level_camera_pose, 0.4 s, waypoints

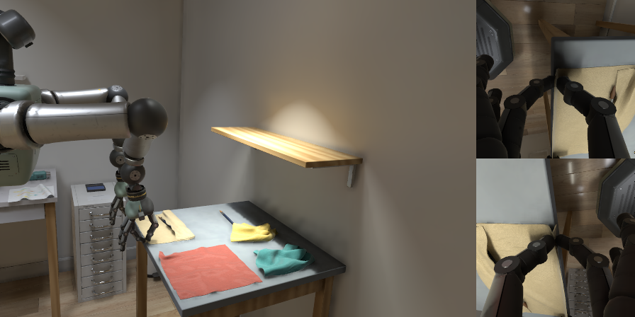R -280 537 1063, 16 99 7, -89 17 -41, 0, tips 0 -10 146, 23 78 145, 0 7 148, -23 78 145. L -382 537 1256, 17 98 8, 89 -18 42, 0, tips 0 9 146, 23 -78 145, 0 -6 149, -23 -78 145. Base. Camera 560, 2 22 98, 100 -7 0
R430634516516599507411517459000t500500500i500500500m500500500r500500500 L405634564517598508589482542000t500500500i500500500m500500500r500500500 B500500500

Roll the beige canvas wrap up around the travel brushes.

Rt500528484m500460470r500501500 L405634564517598508589482542012t500519498i500483491m500483497r500483490
